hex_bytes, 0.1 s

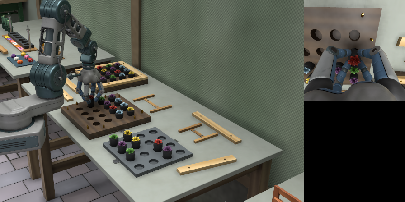R -290 825 1807, 0 100 0, 18 0 98, 33, tips 0 -26 157, 25 0 158, 0 26 157, -27 0 157. Base. Camera 894, 1 42 91, 100 -1 0

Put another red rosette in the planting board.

7FD7F8852800800800E28800800800800800800800800800800800800800800800
